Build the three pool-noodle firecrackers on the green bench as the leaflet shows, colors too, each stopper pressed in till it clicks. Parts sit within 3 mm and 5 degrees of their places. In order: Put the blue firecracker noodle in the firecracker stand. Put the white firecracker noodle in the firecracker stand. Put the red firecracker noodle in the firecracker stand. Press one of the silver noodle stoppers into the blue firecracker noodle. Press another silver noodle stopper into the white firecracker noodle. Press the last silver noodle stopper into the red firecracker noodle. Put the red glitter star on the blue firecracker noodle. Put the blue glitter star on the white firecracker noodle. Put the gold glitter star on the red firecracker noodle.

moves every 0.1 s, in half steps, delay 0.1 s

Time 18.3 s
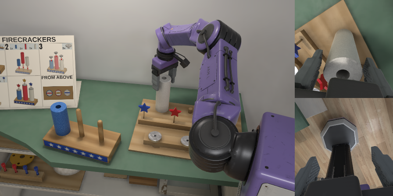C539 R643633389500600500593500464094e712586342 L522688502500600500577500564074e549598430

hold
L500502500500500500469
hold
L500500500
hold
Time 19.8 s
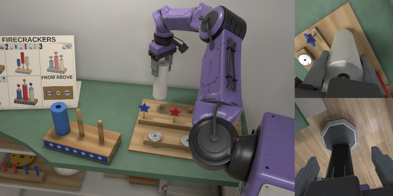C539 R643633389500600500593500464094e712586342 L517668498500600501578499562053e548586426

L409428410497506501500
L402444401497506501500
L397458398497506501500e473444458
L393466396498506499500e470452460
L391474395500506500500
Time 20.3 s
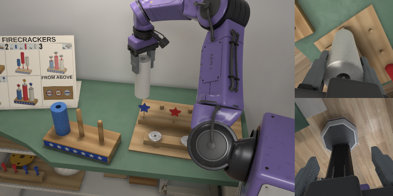C539 R643633389500600500593500464094e712586342 L501655482500600501580499559054e545572416

L392480394499506502500
L392488394499506502500
L395494393497506501500
L399504397497506501500e452482475
L410510408498506499500e455488482
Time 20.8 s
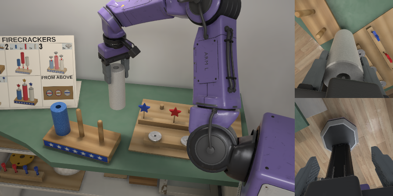C539 R643633389500600500593500464094e712586342 L477651459500600501583499556054e536564409

L429514426
L450512447500504500500
L470510467
hold
L496502495499500502500
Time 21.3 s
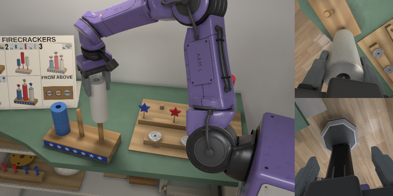C539 R643633389500600500593500464094e712586342 L465654447501600500585499553054e529562406

hold
hold
hold
L500510500
L501520498
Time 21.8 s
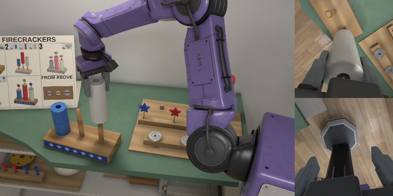C539 R643633389500600500593500464094e712586342 L465654447500600500585500553054e529562406

L501528498
L500534500
L500546500
L500562500
L500578500
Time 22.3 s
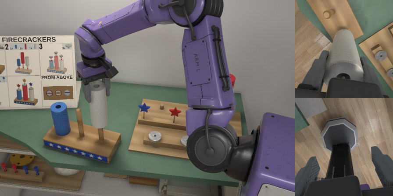C539 R643633389500600500593500464094e712586342 L465660446500600500585500553054e527564407

L500588500
L500590500
L500582500e475536527
L501566498e483530522
L501548498e486524517
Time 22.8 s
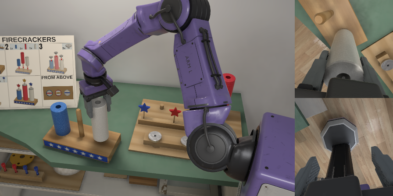C539 R643633389500600500593500464094e712586342 L465677447500600500585500553054e522570413

L501528498e491514508
Le495506504
hold
hold
hold
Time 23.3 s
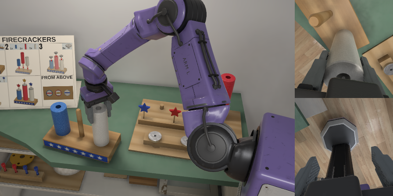C539 R643633389500600500593500464094e712586342 L465682446500600500585500553054e521573415

L500502500498500499520
hold
hold
hold
L500496500
L500478500
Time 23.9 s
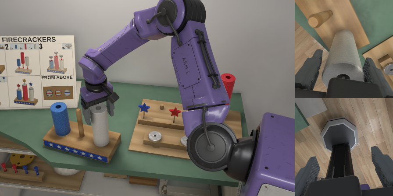C539 R643633389500600500593500464094e712586342 L465682446500600500585500553074e521573415

L500456500
L500436500
L504430500
L519438506
L541454514500498500500
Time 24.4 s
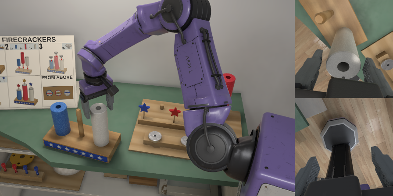C539 R643633389500600500593500464094e712586342 L465674447500600500585500553074e523569412

L571466529
L601474541500496500500e577484493
L622478548501496498500e591488494
L633478549500496500500e594492491
L636480551500496500500e589494488
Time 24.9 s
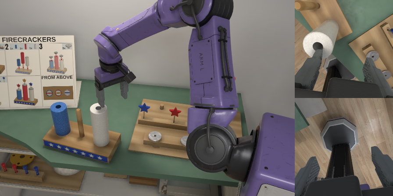C539 R643633389500600500593500464094e712586342 L479666452500600500584500555074e535565410

L638482552500496500500e586498486
L637486554501496498500e581502486
L637488554501496498500
L637490554499494497500
L639492555
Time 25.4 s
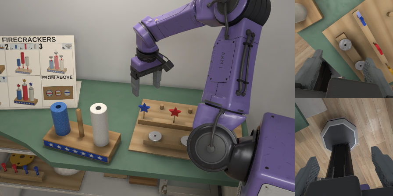C539 R643633389500600500593500464094e712586342 L506663463499600500582500557074e553565407

L640498553501496498500
L638502552501496498500
L639504551500496500500e543518497
L639502551500496500500e526514499
L639500551500496500500e516512504
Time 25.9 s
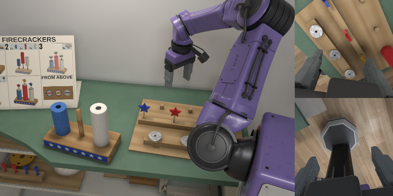C539 R643633389500600500593500464094e712586342 L534662473500600500580500560074e565568406

L639498551501494498500e506514510
L638498552e514524517
L638500552501496498500e512530523
L630500550501496498500e512536527
L617504545501496498500
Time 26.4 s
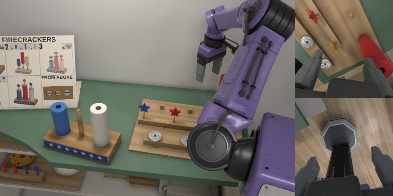C539 R643633389500600500593500464094e712586342 L562662484499600500578501562074e568572408

L592506536
L568506527
L540506515
hold
hold
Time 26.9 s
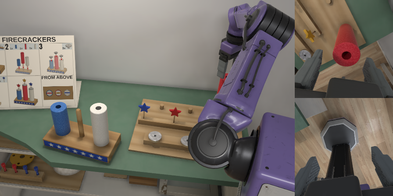C539 R643633389500600500593500464094e712586342 L580663491500600500577500564074e571579412

hold
hold
L500522500
L500548500
L500578500
L499594502
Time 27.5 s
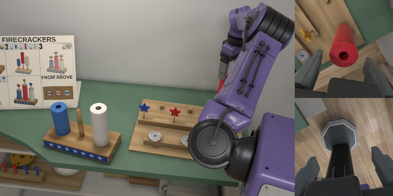C539 R643633389500600500593500464094e712586342 L581666491500600500577500564074e571581413

L499586502
L500568500
L500540500
hold
L500506500
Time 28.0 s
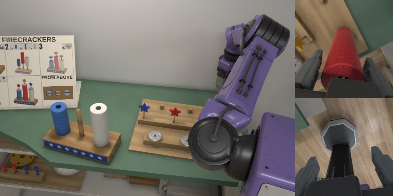C539 R643633389500600500593500464094e712586342 L581682491500600500577500564074e572588417

L500502500500498500469
hold
hold
L500500500500500500500
hold
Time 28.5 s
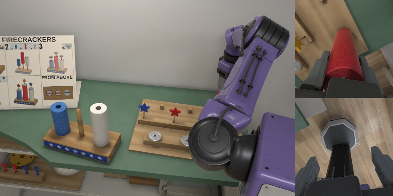C539 R643633389500600500593500464094e712586342 L581682491500600500577500564049e572588418

hold
L500480500
L498458499
L496442500
L487438499
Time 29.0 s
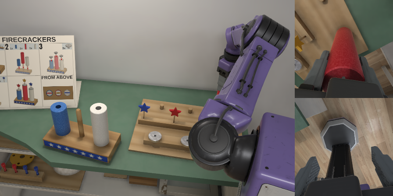C539 R643633389500600500593500464094e712586342 L581680491500600500577500564052e572587417

L463440497500502500500
L434440495
L407436489e467450481
L390434484500504500500
L378434477
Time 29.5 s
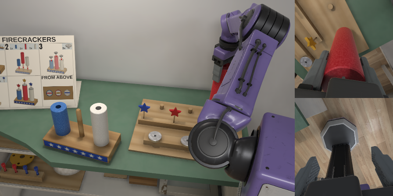C539 R643633389500600500593500464094e712586342 L573668491500600500577500563053e568579414

L373436472499504502500
L370438470499504502500
L371442469
L369446468
L367450467498504499500
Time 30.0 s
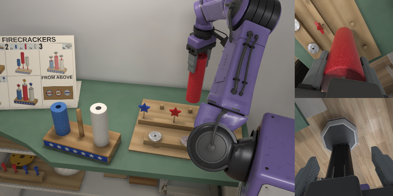C539 R643633389500600500593500464094e712586342 L548655486500600501579499561054e557568409

L366452468e442470481
L365456467500504500500
L364460469499504502500
L363464471
L362468473499504502500
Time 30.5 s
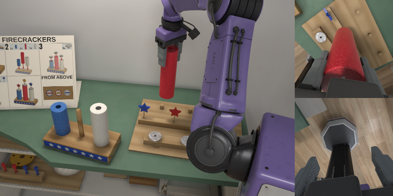C539 R643633389500600500593500464094e712586342 L521645480501600501580499559054e545561404

L362470473
L359472473500504500500
L357476472
L357480472499504502500
L358484471
